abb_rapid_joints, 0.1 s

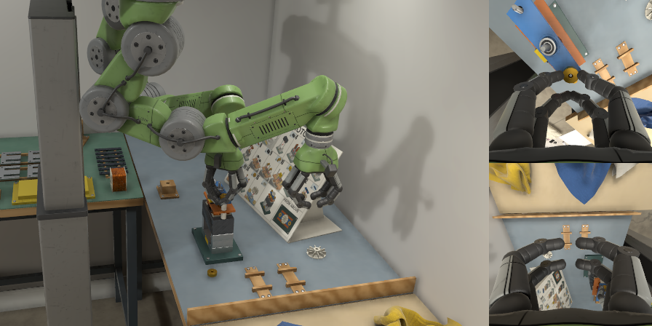R joints 20 -35 95 57 110 159 -90, 415 -320 1074, 0 0 -100, -100 -1 0, 14, tips 18 -15 131, 18 15 131, -18 15 131, -18 -15 130. L joints -57 -30 72 69 123 144 -38, 272 -99 989, 0 0 -100, 78 -62 0, 18, tips 20 17 145, 18 -17 146, -18 -4 145, -18 5 145. Torso joints 827. Base. Camera -103 -1388 1703, 29 86 -42, 96 -29 7
T_ROB_R: MoveAbsJ [20.0,-35.2,94.9,56.9,110.4,159.0,-90.3], vmax, fine, tool0;
T_ROB_R: g_MoveTo 14.2;
T_ROB_R: Set_thumb [18.2,-15.4,130.5];
T_ROB_R: Set_index [18.4,14.9,130.9];
T_ROB_R: Set_middle [-18.4,14.8,130.8];
T_ROB_R: Set_ring [-18.4,-15.1,130.3];
T_ROB_L: MoveAbsJ [-57.2,-30.0,71.6,69.3,123.0,144.1,-38.2], vmax, fine, tool0;
T_ROB_L: g_MoveTo 18.1;
T_ROB_L: Set_thumb [20.0,16.8,145.2];
T_ROB_L: Set_index [18.4,-17.3,145.7];
T_ROB_L: Set_middle [-18.4,-4.0,145.4];
T_ROB_L: Set_ring [-18.4,5.0,145.3];
Set_torso [826.8];
Set_base [0.0,0.0,0.0];

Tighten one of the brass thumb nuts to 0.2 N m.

T_ROB_R: MoveAbsJ [20.0,-35.1,94.9,56.8,110.4,159.0,-90.3], vmax, fine, tool0;
T_ROB_R: g_MoveTo 14.3;
T_ROB_R: Set_thumb [18.2,-15.2,130.5];
T_ROB_R: Set_index [18.4,15.2,131.0];
T_ROB_R: Set_middle [-18.4,15.0,131.0];
T_ROB_R: Set_ring [-18.4,-15.2,130.2];
T_ROB_L: MoveAbsJ [-57.1,-30.6,72.6,68.6,123.4,143.6,-42.4], vmax, fine, tool0;
T_ROB_L: g_MoveTo 3.2;
T_ROB_L: Set_thumb [18.5,-13.0,129.3];
T_ROB_L: Set_index [20.4,25.7,118.7];
T_ROB_L: Set_middle [-18.4,36.9,112.4];
T_ROB_L: Set_ring [-18.4,-36.0,113.3];
